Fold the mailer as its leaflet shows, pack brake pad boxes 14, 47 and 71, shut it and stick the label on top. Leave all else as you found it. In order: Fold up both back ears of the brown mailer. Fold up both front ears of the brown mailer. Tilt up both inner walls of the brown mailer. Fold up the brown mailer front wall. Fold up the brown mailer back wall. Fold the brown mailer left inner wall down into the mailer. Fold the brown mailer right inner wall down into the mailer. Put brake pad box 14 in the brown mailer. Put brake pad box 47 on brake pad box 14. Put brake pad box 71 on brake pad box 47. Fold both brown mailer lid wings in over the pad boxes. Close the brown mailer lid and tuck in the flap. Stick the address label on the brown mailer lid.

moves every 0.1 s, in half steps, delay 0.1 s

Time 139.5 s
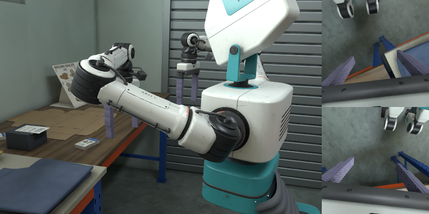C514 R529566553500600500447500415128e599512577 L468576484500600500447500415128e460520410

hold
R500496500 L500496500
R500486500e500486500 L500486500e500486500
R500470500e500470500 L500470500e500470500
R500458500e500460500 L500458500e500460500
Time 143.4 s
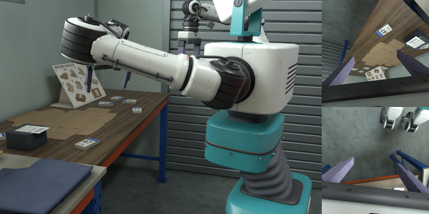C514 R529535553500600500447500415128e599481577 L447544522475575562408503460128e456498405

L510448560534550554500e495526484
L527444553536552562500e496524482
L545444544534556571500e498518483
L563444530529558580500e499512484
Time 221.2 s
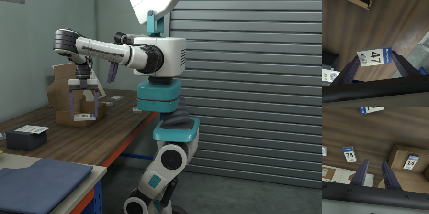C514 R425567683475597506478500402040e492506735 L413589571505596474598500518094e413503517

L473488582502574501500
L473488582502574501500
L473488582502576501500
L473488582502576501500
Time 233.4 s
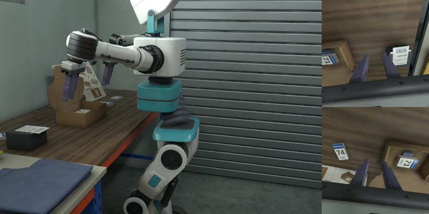C514 R420569675474596505478499403040e483505732 L397567561475597506478501403040e436504485

R518494529
hold
hold
hold
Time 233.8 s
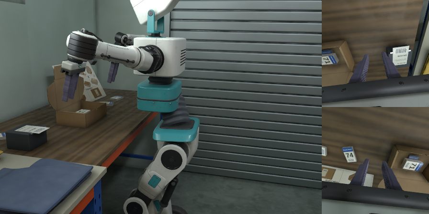C514 R425567683474596506478500402040e492507735 L397567561475597506478501403040e436504485

R500500500 B499500499
B490500494
B477500486
B467501479
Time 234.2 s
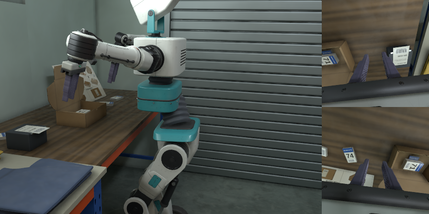C514 R427567683475597506477500403040e494507735 L398567562475597506477501403040e436504485

B467501479
B479500487
hold
hold
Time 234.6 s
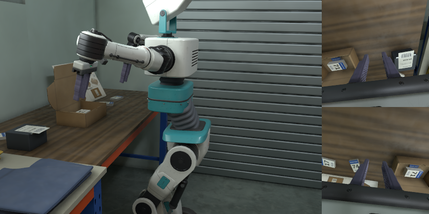C514 R445566684475596508472500404040e514507732 L410566564475596508472500404040e442504486

hold
hold
hold
hold
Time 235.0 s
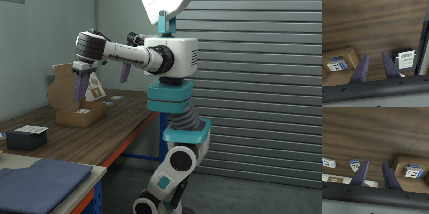C514 R444567684475597507472500404040e514507732 L409567565475597508472500404040e442504486

R464498508500506500500 L465498513500494500500
R425496516498514499516 L428496526501484498516
R397498523497524498500 L403496535502470497500
R388496525496534499500 L397496537502456497500
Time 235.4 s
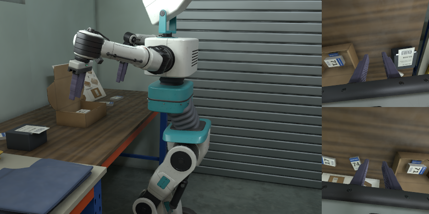C514 R436566686476597508467500406040e508506731 L401566567475597507477501403040e438503491

R397494523496554499500e417482460 L407494533504440495500e452480579
R413494519494572498500 L424494528505426494500e461480578
R428494516494580498500 L440494522505420494500e467486573
R441496515492580497500 L451496518504420495500
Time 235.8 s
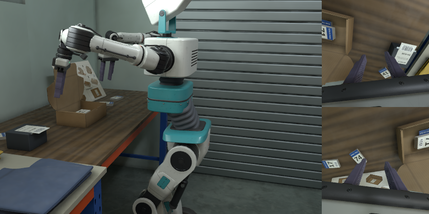C514 R414565691483598512433498426056e489503722 L381565574479598498521503402056e427499508

R448498513492580497500 L455498516504420495500
R447498510494580498500 L457498517505420494500
R445496506494578498500 L456498522505420494500
R444496498494576498500 L457498530505424494500
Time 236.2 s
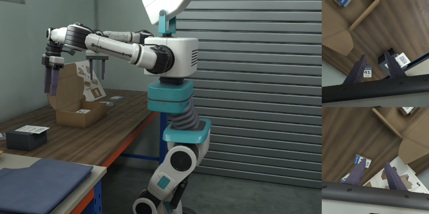C514 R401565693495599514402498479056e475502711 L370564578489599491574502433056e422499523

R438498466494558498500 L467498560504442495500
R438498436497536500500 L481498588501464498500
R456500429500518500500 L497498586500482500500
R476498439502504501460 L509498564499494502460
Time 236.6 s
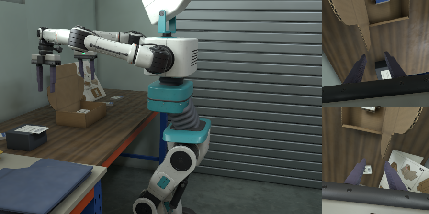C514 R388564686503599510403501523056e460504691 L364564591498599490596499472056e419501546

R487498460500500503460 L507498538500500503460
R492498481500500503460 L503500520502502501460
L500500507502500501460
R498500499500498500463 L499500502500500500478
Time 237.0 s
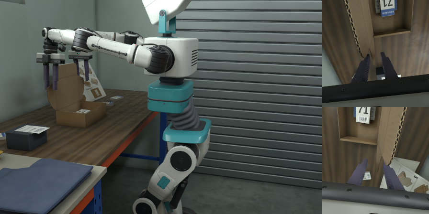C514 R385564677503599510403500526037e457504683 L365564601498599490597500475022e420502556

hold
hold
hold
hold
hold
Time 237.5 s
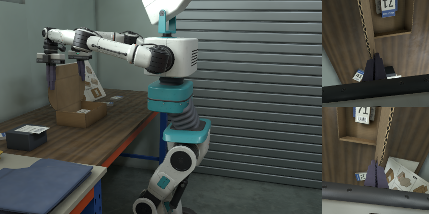C514 R385564677502599510403500525002e457504683 L365564601498599490597500475002e420502556

hold
L500498497
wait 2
L501498498
hold
R502500501500504500500 L501498498500498500500
R508500499500520500500 L507498498500482500500
R515500496500540500500 L515498496500460500500
R523500490499564502500 L524498498502436501500
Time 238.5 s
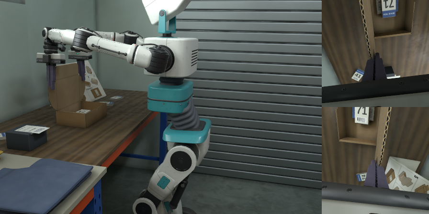C514 R385564676503599510405500531002e457504683 L366564601498599490598500481002e420502555

R528500483499584504500 L534498501502416504500
R531502476498594506500 L538500506504406505500e501484468
R530504470498598509500 L540502513506402505500e503480470
R527504465497600510500e522486534 L539504517510398507500
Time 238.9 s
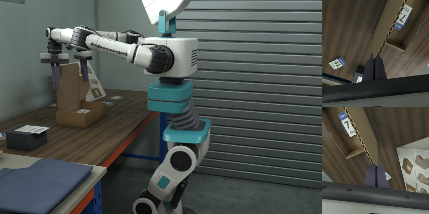C514 R391564673505600507438497579002e459504689 L372564602500600491592503538002e420500550

R522506461495600514500 L539504522511400508500
R518508463493594520500 L535506524515406514500
R518512466492582524500 L533510523517416518500
R521516473494562531500 L532514514520438523500
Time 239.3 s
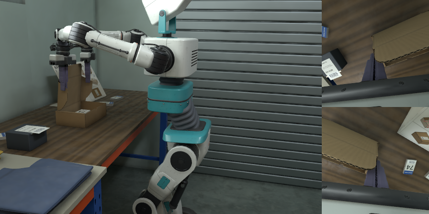C514 R396566665497600503507497600002e465501697 L380566606496600499542503591002e421496541

R526522479498544536500 L534520505520458530500
R534530485503524540500 L535526497518478536500
R537538491509508544500 L537534491513492542500
R538546493512502547500 L537542488511496546500
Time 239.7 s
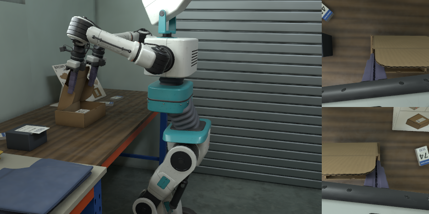C514 R401570660470595506540507592002e474499709 L388570608470595510511493599002e423491529

R536550495514502548500 L534548488512498547500
R531550496513502545500 L527548491512498544500
R522548497511502541500 L522544491511498541500
R514540498508500536500 L515538494509498534500
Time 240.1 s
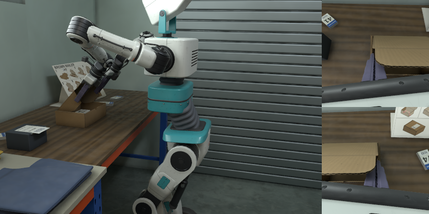C514 R409580658438577515536512592002e478504714 L395580606438577518514488598002e423493529

R510532500507502528500 L508528499508500526500
R504518501504502515500 L504514501505500514500e491522521
Le498502509
L500498500
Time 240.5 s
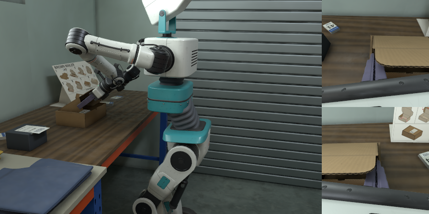C514 R411586657423561518534515593002e474514713 L398587605424561522516486598002e419502536

hold
R499502502500500500514
R500502503504498498500
R501502506508496499500
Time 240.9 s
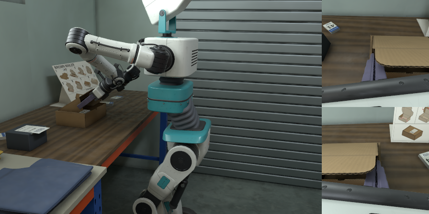C514 R411586657423562518533514593002e474514713 L398586605424561522516486598002e419502536

R502502504506496499500
R504500501
R524484495501500498500e500484497
R544468498501500496500e511468508
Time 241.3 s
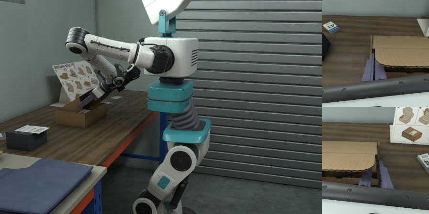C514 R413586658424562518531511594016e475514713 L397586605424562522516486598002e419502536

R540460533497490478500
R523460565492478461500
R497458553486470459500
R475458526483466462500
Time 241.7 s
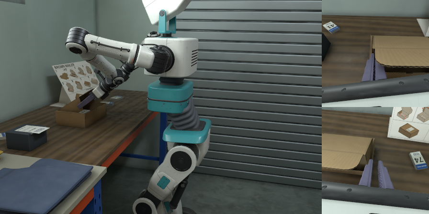C514 R420578666436576508523509597016e490503723 L398586605424562522516486598002e419502536

R463460509484464465540
R446472482480458470540
R426490449471452475540
R418510425468454486540
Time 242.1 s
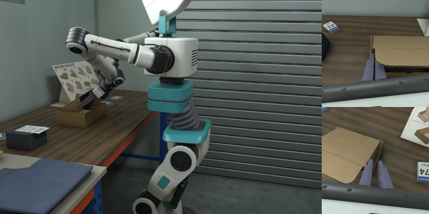C514 R409570665458589480497521598016e498497725 L398586605424562521516486598002e419502536

R419524415468462499540
R424534412469468504540
R427538412469470504540
R430542414472470504540
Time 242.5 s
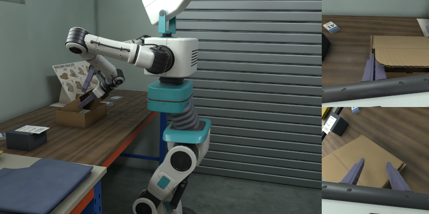C514 R391575647471581449471544585077e479509717 L398586605424562521516486598002e419502536

R435544418472472504540
R455546431476478505500
R482554451485486504500
R501544473
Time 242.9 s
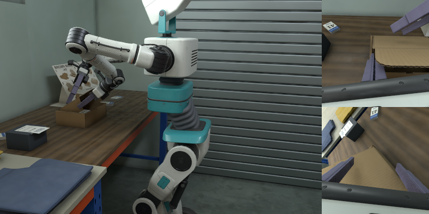C514 R378584631480568429455558568128e464527700 L398586605424562522516486598002e419502536

R508524489
R507510498500500500500
hold
hold
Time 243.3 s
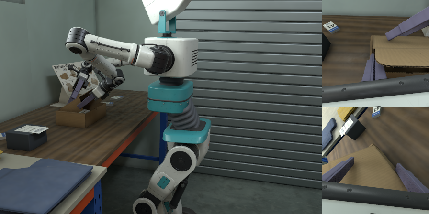C514 R379589629481567428454559567128e463532698 L398586605424562522516486598002e419502536

L500500500502500501514
L498500499496502502500
L498500496492504504500
L500500497495504504500
L502496497
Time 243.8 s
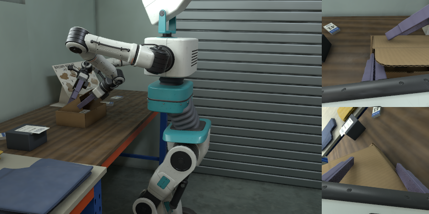C514 R379589629481567428454559567128e463532698 L398586605424562521518489598002e419501537

L523484493498500499500
L542470481498498493500e508470489
L527466455492500471500e528442421
L505470431486504449484e552432359
